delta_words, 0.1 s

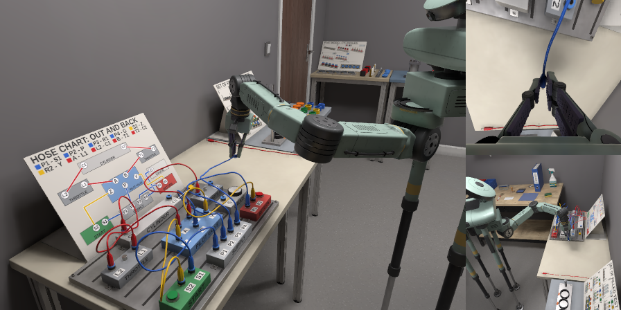R -1 460 1081, -11 98 15, -95 -14 27, 11. Base. Camera 579, -1 40 92, 100 3 0

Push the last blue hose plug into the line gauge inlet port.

R left 2 up 35 near 14 tipnear 15 tipleft 3 close 11
